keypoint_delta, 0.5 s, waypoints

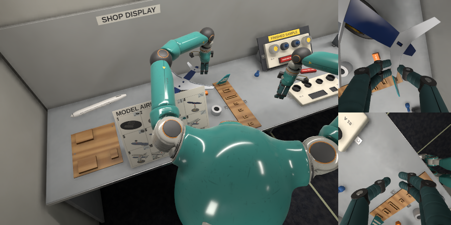R 541 795 713, -1 100 0, -35 0 -94, 17, tips 0 -17 145, 12 16 147, -12 17 146. L 175 794 906, 5 100 8, 7 -8 99, 10, tips 0 14 144, 12 -14 146, -12 -13 145. Base. Camera 930, -3 80 60, 100 3 0

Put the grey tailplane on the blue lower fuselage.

R500500500501500504498500496t500500500i500500500m500500500 L504503510491504471492499490t500469482i500532482m500526486 B500500500
